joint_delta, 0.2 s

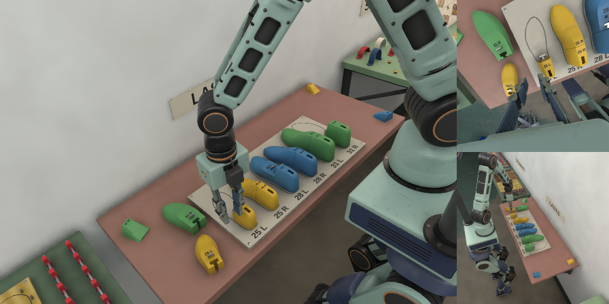R joints -43 27 4 120 -4 33 59, 315 295 99, 0 -1 -100, -15 -99 1, 28. Torso joints 376. Base. Camera -107 615 724, 60 -48 -64, -68 -73 -10

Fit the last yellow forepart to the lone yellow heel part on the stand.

R438544491451509498582500 B500500500
